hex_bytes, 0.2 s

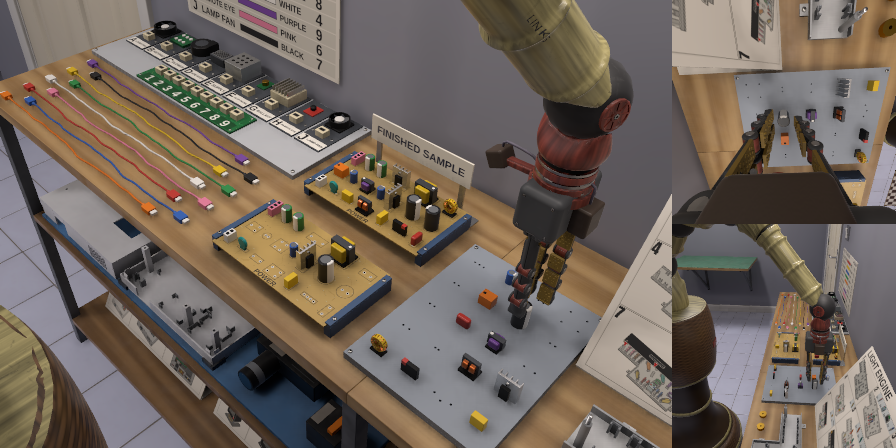R 245 608 574, -1 100 0, -70 0 -71, 32. Camera 668, 1 65 76, 100 -1 0

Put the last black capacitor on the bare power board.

7E88067FF800800800C12
